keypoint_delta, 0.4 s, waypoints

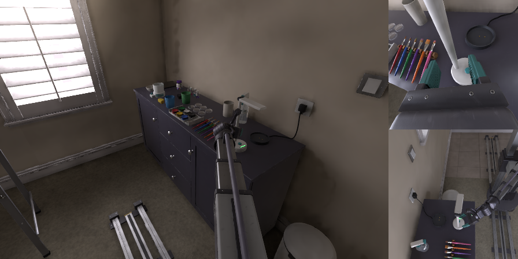R 209 515 848, 47 44 77, 86 0 -52, 60. Camera 629, 0 52 86, 100 0 0

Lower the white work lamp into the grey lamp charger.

R519499530533501480466501521
